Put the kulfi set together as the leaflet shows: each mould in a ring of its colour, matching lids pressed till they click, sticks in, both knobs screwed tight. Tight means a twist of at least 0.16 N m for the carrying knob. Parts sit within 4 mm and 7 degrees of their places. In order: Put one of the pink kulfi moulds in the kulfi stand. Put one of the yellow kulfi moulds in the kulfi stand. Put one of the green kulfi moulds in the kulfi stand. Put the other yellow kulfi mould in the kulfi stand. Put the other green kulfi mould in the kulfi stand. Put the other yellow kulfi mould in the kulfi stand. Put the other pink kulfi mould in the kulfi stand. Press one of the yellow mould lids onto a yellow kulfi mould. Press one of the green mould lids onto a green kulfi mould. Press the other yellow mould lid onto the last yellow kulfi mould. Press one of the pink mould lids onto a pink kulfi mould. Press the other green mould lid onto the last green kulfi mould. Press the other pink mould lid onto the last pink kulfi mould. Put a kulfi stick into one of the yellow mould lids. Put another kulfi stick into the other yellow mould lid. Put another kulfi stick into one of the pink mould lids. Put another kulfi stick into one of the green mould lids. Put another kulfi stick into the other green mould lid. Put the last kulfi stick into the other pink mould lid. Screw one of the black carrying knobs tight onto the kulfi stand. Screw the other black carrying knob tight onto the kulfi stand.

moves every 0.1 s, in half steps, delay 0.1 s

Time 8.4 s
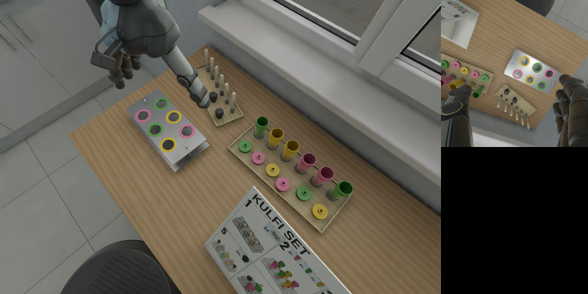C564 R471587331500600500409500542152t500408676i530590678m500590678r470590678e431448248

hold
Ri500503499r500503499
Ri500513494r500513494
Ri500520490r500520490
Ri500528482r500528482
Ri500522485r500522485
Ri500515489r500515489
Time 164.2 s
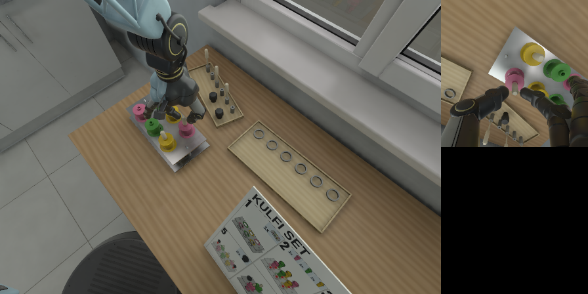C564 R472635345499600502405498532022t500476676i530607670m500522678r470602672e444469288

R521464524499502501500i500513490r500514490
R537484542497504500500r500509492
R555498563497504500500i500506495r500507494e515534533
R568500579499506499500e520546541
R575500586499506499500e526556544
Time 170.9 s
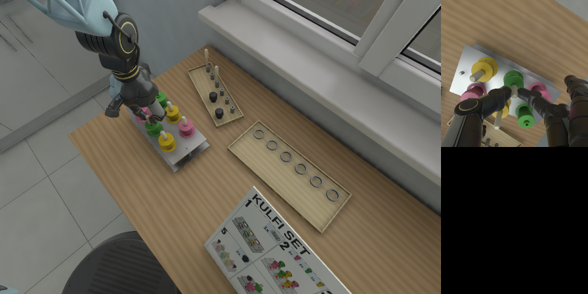C564 R445639346496600500409496541007t500483675i530598675m500514677r470598676e433467293

Rt500507497i500499500m500489496
R500500500t500503499m500496499
Rt500499500i500501500m500501500
R500502500i500501500
Rt500499500
R500498500t500499500m500500499
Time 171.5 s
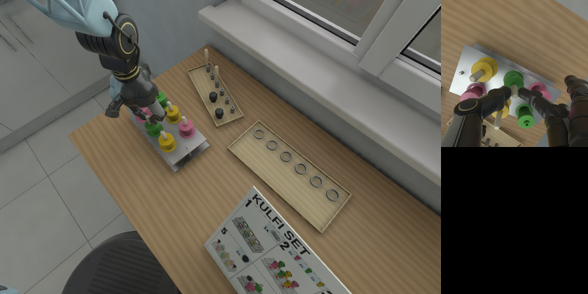C564 R445639346496600500409496541010t500482676i530599675m500516678r470598676e434468294

R500486500t500497500m500502500
R500470500t500493500i500507496m500507500r500508496
R503456503t500492500i500514491m500508500r500515491
R507450507t500494500i500515490m500506500r500515491
R522464526i500515489r500511492
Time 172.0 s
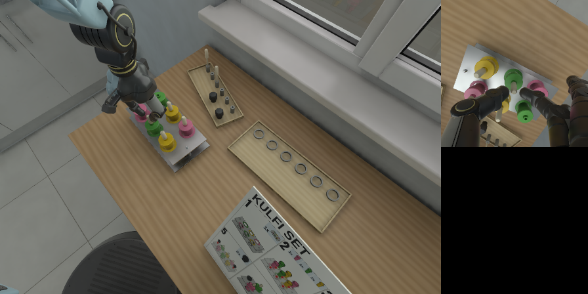C564 R445634347496600500409496541021t500477676i530604672m500521678r470605672e432464290

R539484543499500499500i500514490r500510492
R558498563
R571502576i500506495r500508494
R578500583501502499500i500502498
R579500588501500496500i500502498r500505496e523550539
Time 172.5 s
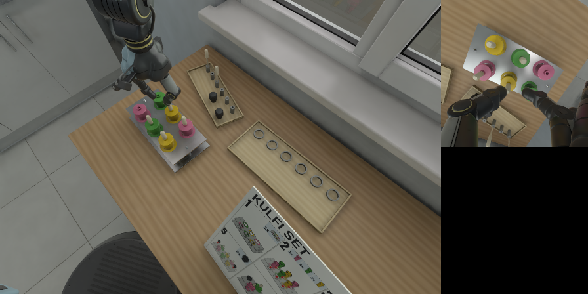C564 R457629359496600499409497541027t500474676i530623659m500524678r470615665e436468292

R579500588501500496500i500505496r500505496e520552541
R578500589r500505496
R580500586i500502498r500505496
R580500586501500496500r500504496
R576500585
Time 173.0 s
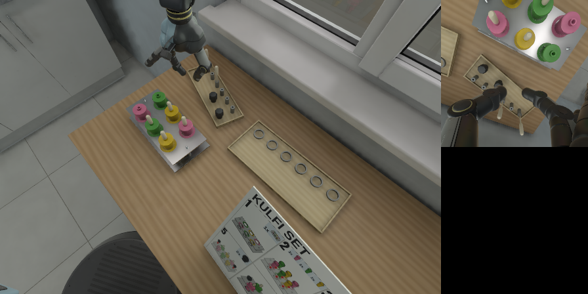C564 R478629383498600499409498541027t500474676i530625657m500524678r470622659e444483302

R571504579r500502498
R558522563
R542538546503500497500
R522540526
R508532511
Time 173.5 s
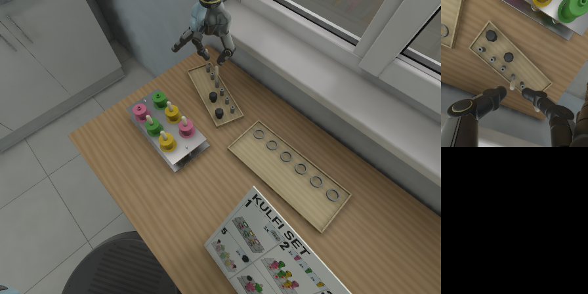C564 R494633401499600499409500541027t500474676i530624657m500524678r470625657e451503312

R501518501
hold
hold
hold
R500516503t500501500m500499500
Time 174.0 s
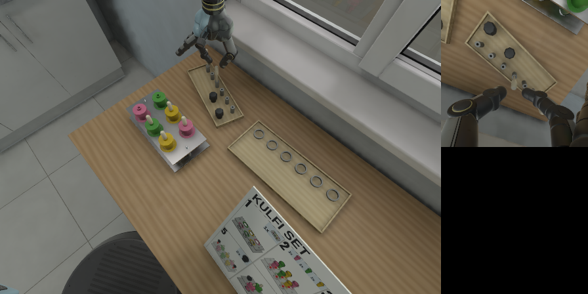C564 R496637402500600500409500541027t500474676i530624657m500524678r470625657e452507314

R501534504t500505500m500496500
R501542501
R500534500t500505500m500496500
R499518499t500505500m500496500
Rt500505500m500496500
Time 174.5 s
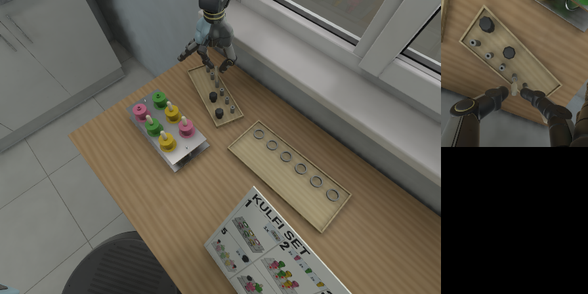C564 R496644403500600500409500541019t500478676i530624657m500520678r470625657e453512315

Rt500505500m500496500
Rt500505500m500496500
Rt500505500m500496500
R500498500t500502499m500497499r500499501
R500486500t500504498i500495504m500491496r500495505
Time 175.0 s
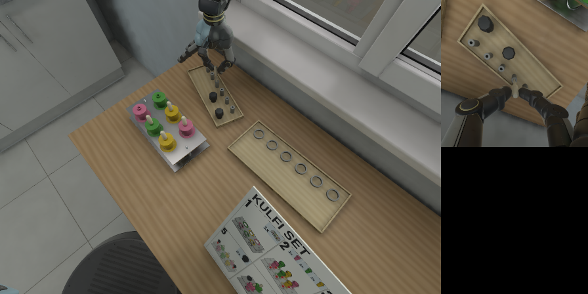C564 R496645403500600500409500541009t500484676i530624657m500517679r470625657e453512315

R500468500t500507496i500493506m500486493r500493506
R499438499t500508496i500493506m500486494r500493506
R493416496t500509496i500492506r500492506
R478400488t500508497i500492506m500489496r500492506
R458400477t500505498i500492506m500493498r500492506
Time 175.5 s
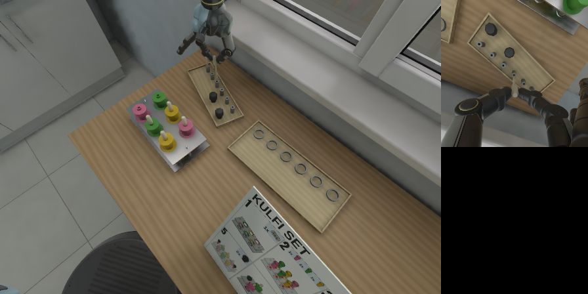C564 R495631402500600501409500541007t500484675i530615664m500514677r470616664e451504313

R436410462t500506498i500492505m500491497r500492505
R416428450t500507498i500492505m500490497r500492505
R402456442i500492505m500488495r500493504
R396480439t500509497i500492504m500486495r500493504
R396494439r500494503
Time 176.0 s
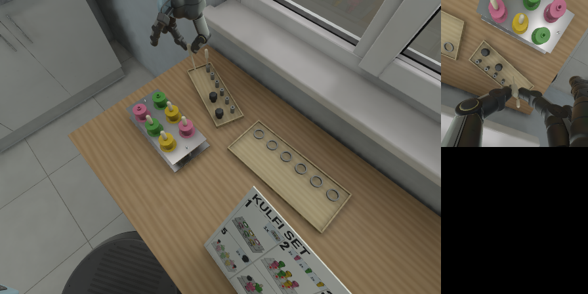C564 R475613390501600501409500542007t500484675i530604672m500515677r470605672e440479302

R398498440i500496502r500495503
R403500443i500495502r500496502
R413502450
R437512463
R461522477t500506498i500498501m500491497r500498501
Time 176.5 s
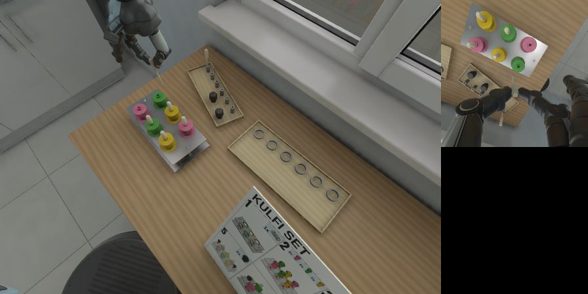C564 R450613376501600501409500541007t500485675i530595676m500515678r470598675e427465294

R482530490t500505498m500492497
R494530497t500503499i500502499m500494498r500499500
R500518500499500501500i500505498r500502498
Ri500506497r500504497
Ri500505497m500494498r500505497
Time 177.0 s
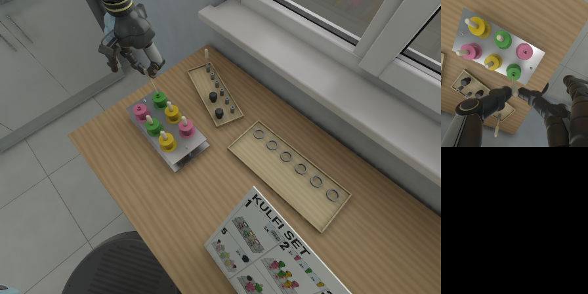C564 R446619374500600500409500541008t500484676i530597675m500515678r470597675e426466296

hold
hold
R503502500500500506500
R506506500500500508500
R508512500500500508500t500504498i500501500m500493497r500501500
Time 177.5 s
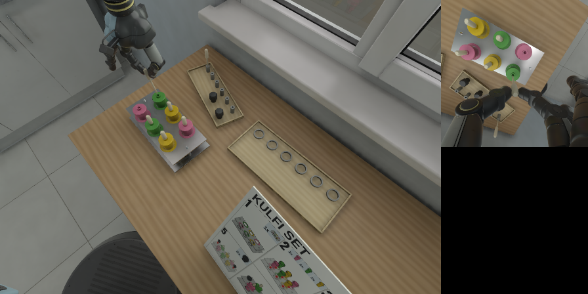C564 R446619374498600500409498541008t500484676i530601673m500515678r470601673e427466296

R504516501500500506500m500494498
R501520501501500504500r500501500
R500528500
R501540499t500504499
R500552500
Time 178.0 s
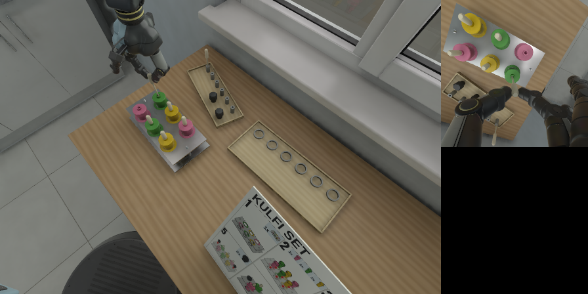C564 R447625374494600500409494541008t500484675i530602673m500515678r470602673e433470297

R500556500
R500554500
R500540500
R500528500
hold
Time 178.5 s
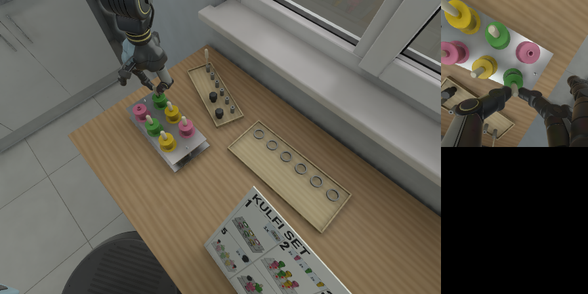C564 R447638374493600500409494541008t500484676i530602673m500515678r470602673e436477303

R501504499
hold
hold
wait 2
R500500500t500502499m500497499
R500502500t500501500m500499500
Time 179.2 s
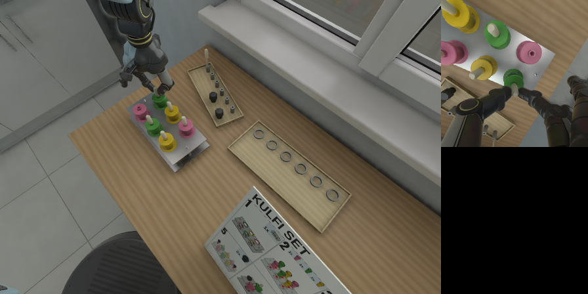C564 R448639374494600500409494541008t500484676i530602673m500515678r470602673e436478304

Rt500499500m500501500
Rt500499500
Rt500498500m500501500
R500498500t500498500m500501500
R499486499t500494500i500501499m500505500r500501499e487490498
R500472500t500492500i500512493m500508500r500512493e485482493
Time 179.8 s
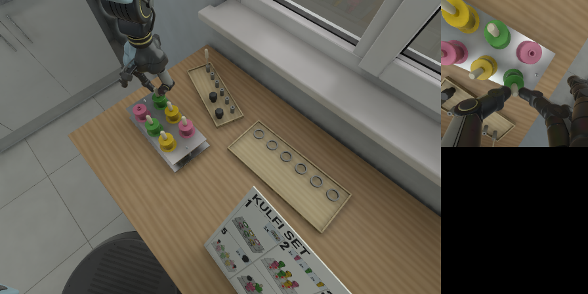C564 R448639374494600500409494541012t500482676i530602673m500517678r470602673e436479304

R501456504i500515490m500506500r500516490e488476484
R507450510499500499500i500515490r500516489e493478481
R521464527i500512491r500511491e500496494
R535484544i500509493r500507494
R553500566499500499500r500505496
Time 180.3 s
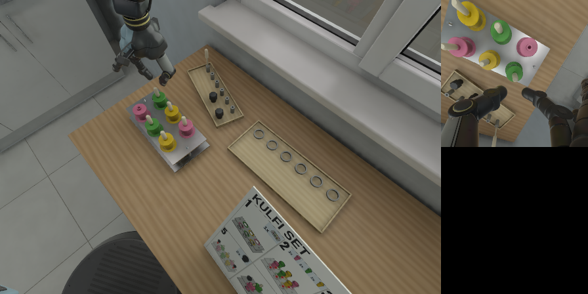C564 R450629378494600500409495541026t500474676i530621660m500524678r470621660e433474301

R565500582500500497500
R569500589501500496500r500501499
R572500592501500496500i500501499
R573502593501500496500r500501499
R573502593501500496500r500503497
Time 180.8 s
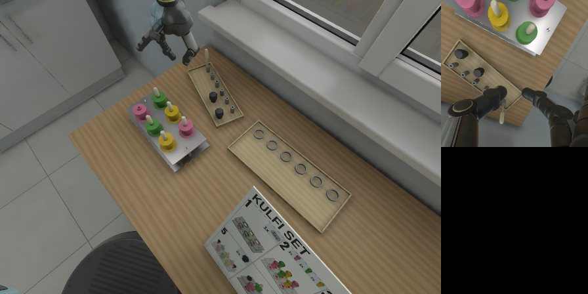C564 R468629400497600499409497541026t500474676i530624657m500524678r470622659e439489310

R570502590501500496500r500503497
R565506585501500496500
R551522567501500496500r500503497
R536538549501500496500
R521540527
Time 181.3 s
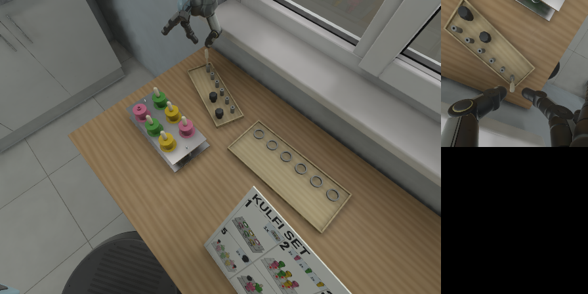C564 R484632421499600499409499541026t500474676i530625657m500524678r470622659e444514322

R510534513
R503518503
hold
R500498500
hold
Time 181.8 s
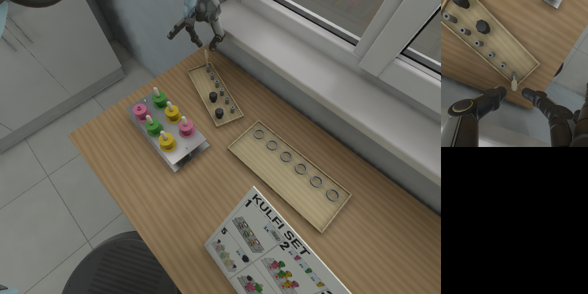C564 R486637423500600500409500541026t500474676i530625657m500524678r470622659e445523325

R500504500t500502500m500498500r500502498
R500518503t500505500m500494500
R500532503501500499500
R500538503t500505500m500494500r500503497
R500532503t500505500m500494500
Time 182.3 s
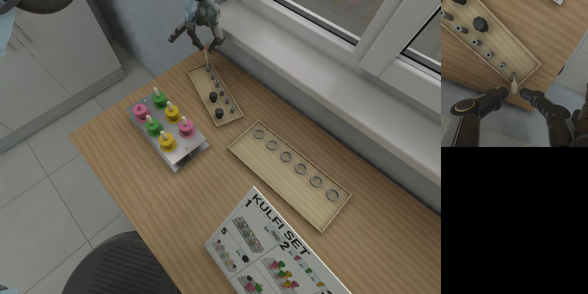C564 R486642424500600500409500541018t500478676i530625657m500519678r470621660e445526326

R500520500t500505500m500494500
Rt500505500m500494500
Rt500501499m500498499
R500498500t500504498i500498502m500493496r500503498
Rt500507497i500493506m500487494r500499501
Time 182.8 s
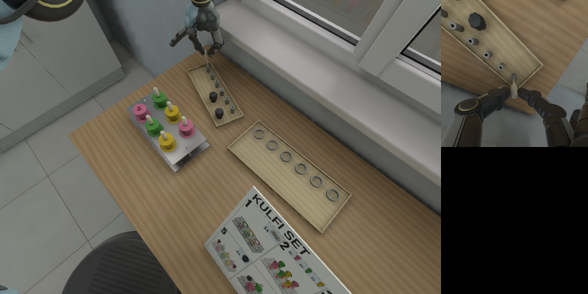C564 R486645424501600500409500541010t500482676i530625657m500515679r470621661e445528326

R500496500t500510496m500485493r500494505
R500484500i500492506m500486494r500492506
R500468500i500492506r500491507
R499440499i500492506r500493505
R493416493i500492505m500486494r500492505
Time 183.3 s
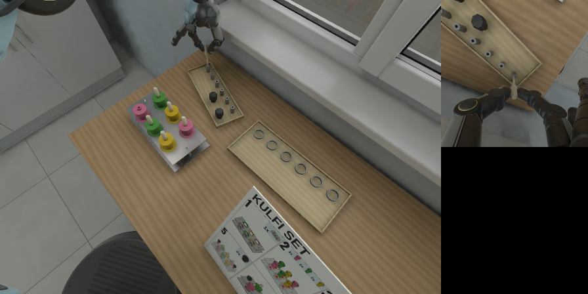C564 R486641424501600501409500541007t500483675i530614665m500513678r470613666e445526326

R483400480i500492505
R471398464i500492505r500494504
R457404447499500501500i500492505r500494504e500386445
R445412434i500492504e517388425
R438424427i500495502r500498501e507392424
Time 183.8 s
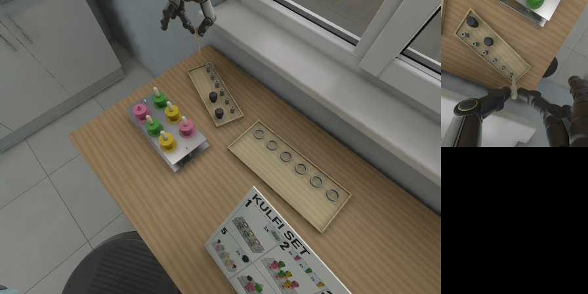C564 R479616415501600501409500541007t500483675i530602673m500513678r470604673e443502317

R431436422i500497501r500501499e484396432
R422456417i500496502r500501499e470404437
R422478411r500499500e469416441
R424494407
R421500407r500497501
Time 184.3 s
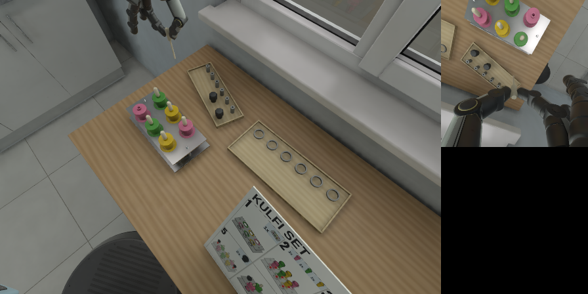C564 R461604394501600501409500541007t500483675i530595676m500513678r470602673e439475298

R418500407r500496502
R420500408
R424506412r500496502
R429520418
R442538434
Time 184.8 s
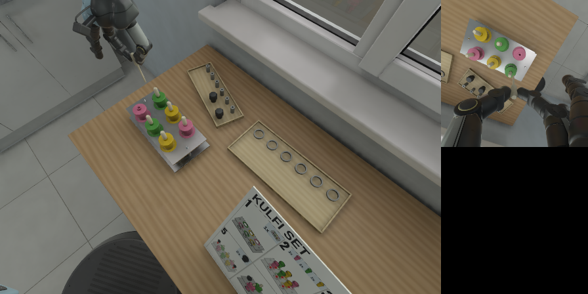C564 R440605370501600501409500541007t500483675i530595677m500513678r470597676e428459285

R460560453
R476564473
R489552488
R499530496
R501512499
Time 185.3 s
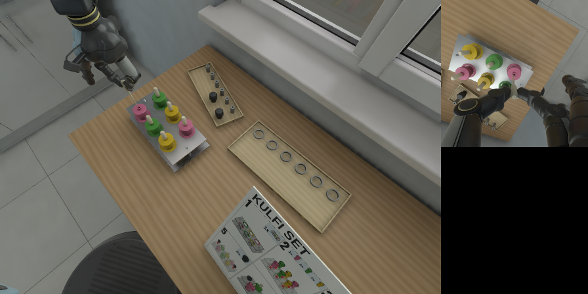C564 R432618361500600500409500541007t500483675i530595677m500513678r470596676e426459287

hold
hold
R500504500504500501500
R500510500507500502500
R500518500
